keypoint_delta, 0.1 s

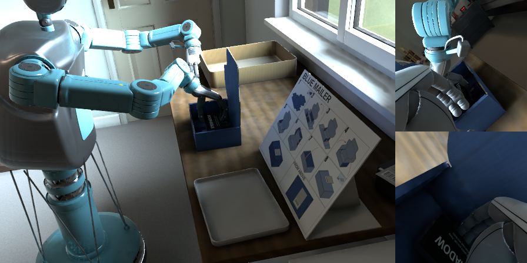R -11 657 1213, 3 98 -21, 99 0 12, 51, tips 15 12 125, 21 77 125, 4 78 125. L -71 578 1380, 2 98 -21, -9 21 97, 32, tips 15 -23 124, 21 -70 125, 4 -70 125. Base. Camera 1457, -5 50 86, 99 10 0

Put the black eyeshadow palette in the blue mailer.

R500485500495500500504500501t500499500i500501500m500501500 L500500500t500500500i501499501m500500501
